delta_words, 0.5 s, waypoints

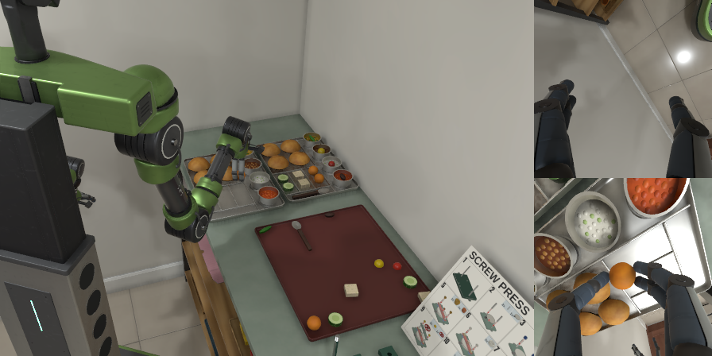R -66 1076 1476, 0 100 0, -10 0 -99, 32, tips 0 -27 145, 12 22 147, -12 22 146. L -659 1268 1460, 3 93 37, -35 36 -87, 126, tips 0 75 145, 12 -74 147, -12 -74 147. Base. Camera 2002, 2 59 80, 100 -3 0

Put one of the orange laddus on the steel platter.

R left 2 down 24 near 3 close 4t500502500i500498499m500499500 L right 0 B500500500
